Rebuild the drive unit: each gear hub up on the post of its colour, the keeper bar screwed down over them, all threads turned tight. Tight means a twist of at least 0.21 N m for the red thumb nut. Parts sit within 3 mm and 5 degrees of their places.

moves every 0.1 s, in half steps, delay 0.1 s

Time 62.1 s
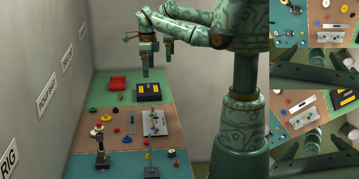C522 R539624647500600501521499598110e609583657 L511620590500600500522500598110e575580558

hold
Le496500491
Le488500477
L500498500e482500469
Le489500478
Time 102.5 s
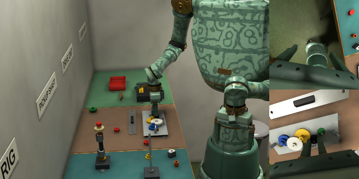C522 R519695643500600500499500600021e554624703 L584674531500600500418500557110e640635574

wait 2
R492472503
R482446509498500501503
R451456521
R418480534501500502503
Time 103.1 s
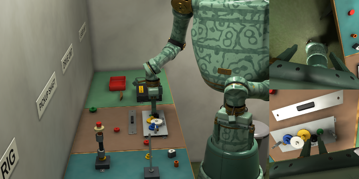C522 R514687645500600500499500600024e551622706 L584674531500600500418500557110e640635574

R402494539
R400498540500500500503
R403498540500500503500
R404498542500500503503e458490497
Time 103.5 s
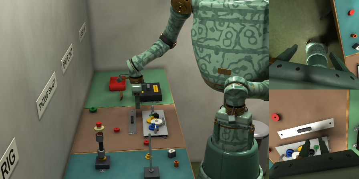C522 R492687653499600500499500600029e539619707 L584674531500600500418500557110e640635574

R403500540500500503500
R403504540500500503503
R403504540
R403506540501500504500
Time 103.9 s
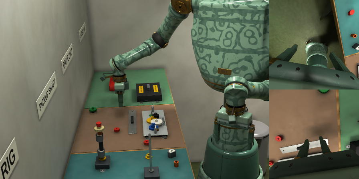C522 R471688662499600500499500600035e528616704 L584674531500600500418500557110e640636574

R403506540
R403508540501500504505
R403508540
R407508539
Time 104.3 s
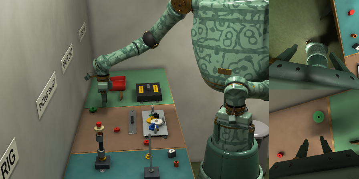C522 R449690671497600499499501600040e515614697 L584674531500600500418500557110e640636574

R425506533
R445504523502500503500
R470504513
R491506504
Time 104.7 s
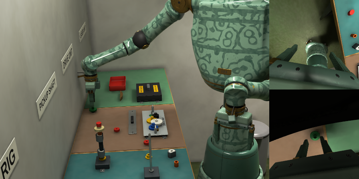C522 R437691676496600500499500600040e506611688 L584674531500600500418500557110e640636574

hold
hold
hold
R503508500500500497500
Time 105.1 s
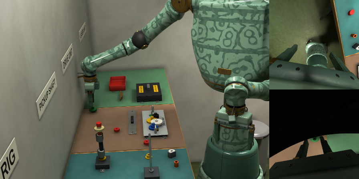C522 R437692676496600500498500600040e506612688 L584674531500600500418500557110e640636574

R506516501501500494494
R506522501501500494500
R504524502499500496479
R503522500
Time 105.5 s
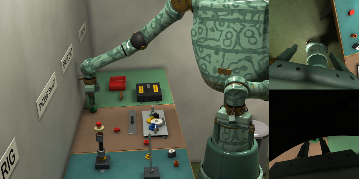C522 R438696676500600500498500600019e503612683 L584674531500600500418500557110e640636574

R502518499
R502512499
R501506502
hold
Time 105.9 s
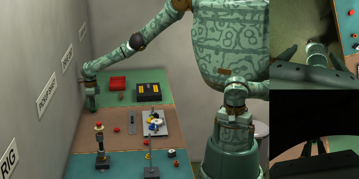C522 R438699676500600500498500600019e502612680 L584674531500600500418500557110e640635574

hold
R500502500500500500481
hold
hold
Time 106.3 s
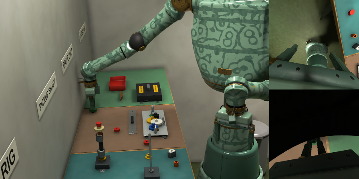C522 R438699676500600500498500600013e502612680 L584674531500600500418500557110e640635574

hold
hold
hold
R500470500
R503436498
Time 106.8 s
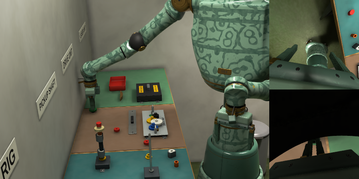C522 R438697676500600500499500600013e503612682 L584675531500600500418500557110e640636574

R526422491
R552428483
R578454474e558506564
R595484467
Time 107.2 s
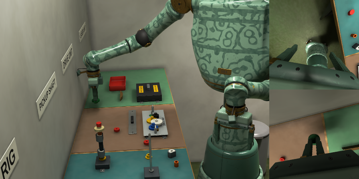C522 R448683673499600500498500600013e514612698 L584674531500600500418500557110e640635574

R601498465
R604500465
R605500464499500496500
R605500464e558512524
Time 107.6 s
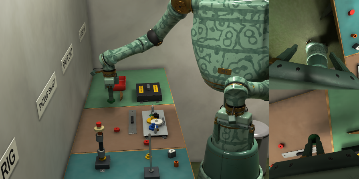C522 R470682665499600500498500600013e527614707 L584674531500600500418500557110e640635574

R604500465e560512520
R604500465e558510517
R604500465e555508514
R602500466e556508508
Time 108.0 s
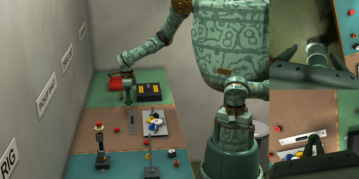C522 R492683658500600500499500600013e540616710 L584674531500600500418500557110e640636574

R601498465e555508504
R596502465e553510501
R574514475e544512495
R546524485
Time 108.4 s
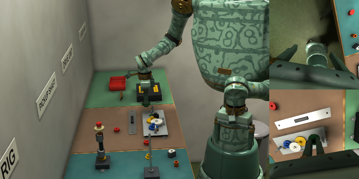C522 R513684651500600500499500600013e551619710 L584674531500600500418500557110e640635574

R521522492
R506512498
hold
hold
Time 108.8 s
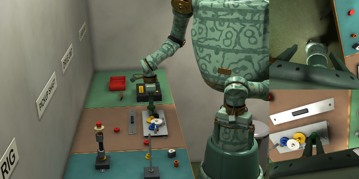C522 R514687650500600500499500600013e553620709 L584674531500600500418500557110e640635574

hold
R500504500
R501506502
R501506502
R501508502
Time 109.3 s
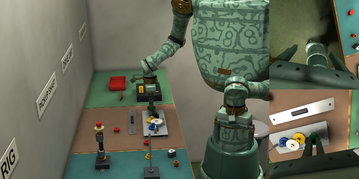C522 R514688650500600500499500600013e553620709 L584674531500600500418500557110e640635574

R500510500
R500510500
R500506500
R500502500
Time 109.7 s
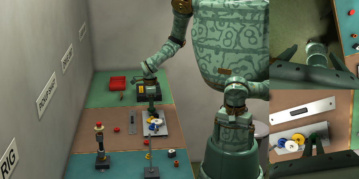C522 R514690650500600500499500600013e553620709 L584674531500600500418500557110e640635574

hold
hold
R500510500
R500520500
R500520500
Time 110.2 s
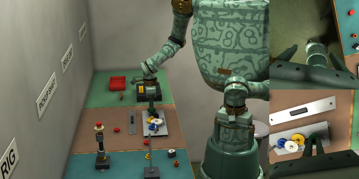C522 R514692650500600500499500600013e554621708 L584674531500600500418500557110e640635574

R500516500
R500512500
R500506500500500500510
R500502500500500500508
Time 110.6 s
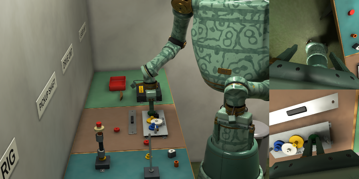C522 R514695650500600500499500600013e554621707 L584674531500600500418500557110e640635574

hold
R500502503
hold
hold
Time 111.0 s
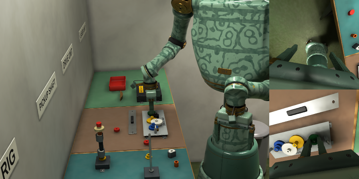C522 R514695650500600500499500600021e554621707 L584674531500600500418500557110e640635574

R496474501
R486450498500500500525
R458458487
R429482475500500500540
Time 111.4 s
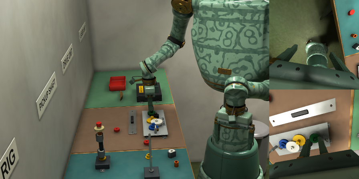C522 R510688649500600500499500600046e550621707 L584674531500600500418500557110e640635574

R414502472500500500525
R415514473500500500519
R432518479
R452516483
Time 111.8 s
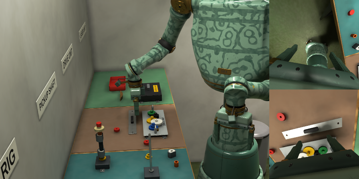C522 R493690643501600500499500600084e537624699 L584674531500600500418500557110e640635574

R476510491
R493506498
R500504500
hold
